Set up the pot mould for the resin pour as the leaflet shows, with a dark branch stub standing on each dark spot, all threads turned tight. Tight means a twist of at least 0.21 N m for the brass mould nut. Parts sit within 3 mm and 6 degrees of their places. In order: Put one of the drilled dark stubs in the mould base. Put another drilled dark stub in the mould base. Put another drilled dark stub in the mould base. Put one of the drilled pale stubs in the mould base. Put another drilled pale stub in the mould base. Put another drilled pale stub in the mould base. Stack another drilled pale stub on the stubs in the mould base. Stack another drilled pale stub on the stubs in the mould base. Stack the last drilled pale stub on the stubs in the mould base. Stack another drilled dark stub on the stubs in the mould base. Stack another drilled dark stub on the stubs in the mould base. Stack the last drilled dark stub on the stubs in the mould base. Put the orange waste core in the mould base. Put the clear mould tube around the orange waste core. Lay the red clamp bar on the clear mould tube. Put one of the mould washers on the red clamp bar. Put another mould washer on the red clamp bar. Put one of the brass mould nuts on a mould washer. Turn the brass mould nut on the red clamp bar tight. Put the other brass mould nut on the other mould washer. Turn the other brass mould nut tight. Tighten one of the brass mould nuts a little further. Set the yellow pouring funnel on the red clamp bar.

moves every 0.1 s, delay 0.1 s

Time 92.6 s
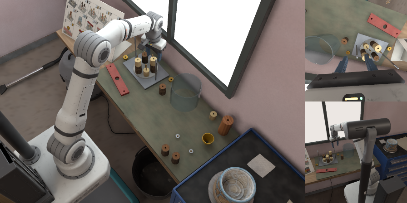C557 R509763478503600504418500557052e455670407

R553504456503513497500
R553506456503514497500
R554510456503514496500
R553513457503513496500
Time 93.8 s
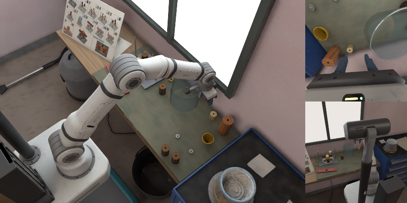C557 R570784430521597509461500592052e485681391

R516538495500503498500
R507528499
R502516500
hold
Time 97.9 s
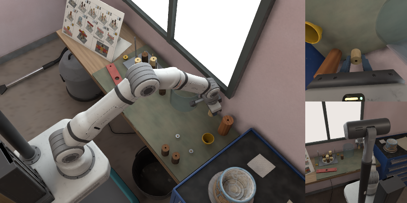C557 R577800427524597508466501594032e494692392

R454449502500495500500
R448453507500492501500
R444459513500490501500
R442465519500489501500
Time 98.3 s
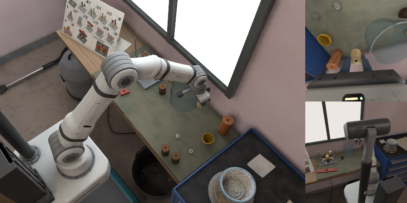C557 R561782427524597510461501592032e477674388

R441471525500488500500
R442476532500487500500
R444480538500486501500
R446485544500486501500
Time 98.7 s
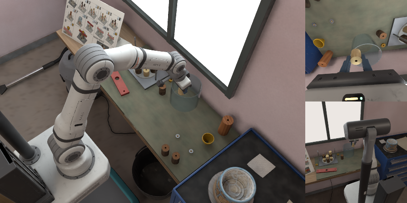C557 R538769437522597513446501584032e460663386

R449489548500486501500
R452492553500486500500
R456495556500485500500
R459499559500485501500
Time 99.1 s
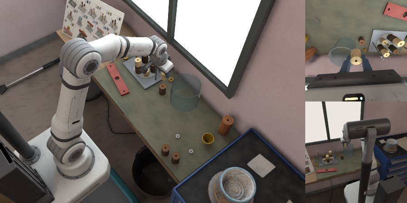C557 R516764458519597517430501571032e450661389

R463502561500486501500
R467505564501487501500
R471508565501487500500
R474512566501486500500
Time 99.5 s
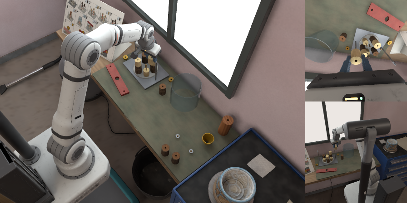C557 R502765482514597520418501557032e448664400

R479516566500486500500
R483522565500487500500
R490527558501488500500
R496532546501489500500
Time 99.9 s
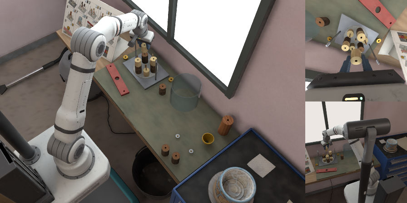C557 R494772508511597522409501541032e450675417

R501530531501491500500
R504525516501495500500
R503515506501498500500
R502507501
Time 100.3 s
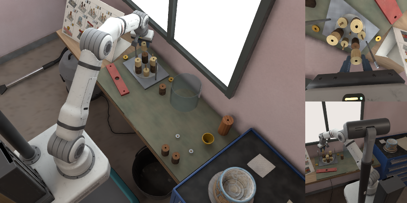C557 R494783519508597523405500531032e453686429

hold
hold
hold
hold
hold
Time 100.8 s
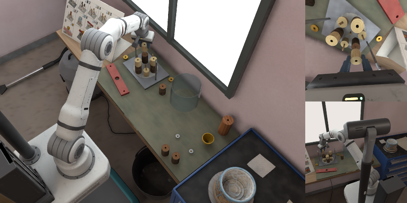C557 R495784519508597524405500531032e454687430

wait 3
R500504500
R500509500
R500512500
R500511500
R499513499
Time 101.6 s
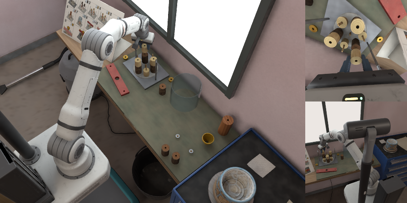C557 R495787519508597524405500531032e454688431

R499515499
R500514500
R500508500
R500503500
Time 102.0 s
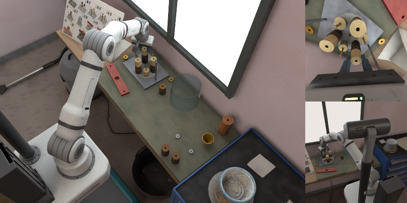C557 R495792519508597524405500531032e455690432

hold
hold
hold
R500499500500499500524
hold
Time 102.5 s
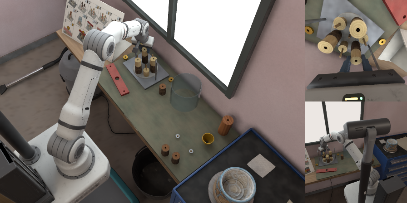C557 R495793519508597524405500531032e455691432

hold
R500500500
hold
hold
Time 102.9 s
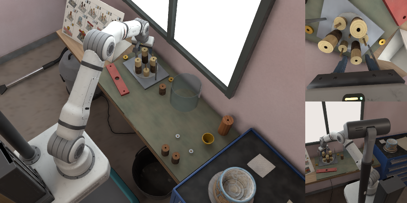C557 R495793519508597524405500530056e455691432

R500494500
R500484500
R500470498
R501458496
R505454486
